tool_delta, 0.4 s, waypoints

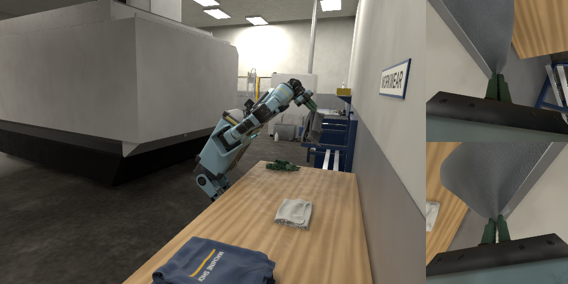R 637 137 1715, 65 70 -29, 74 -50 45, 7. L 730 135 1949, 66 69 -29, -16 50 85, 3. Base. Camera 1449, 0 20 98, 100 -2 0

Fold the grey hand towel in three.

R500499500500500500501 L501500500500500500497 B480438501
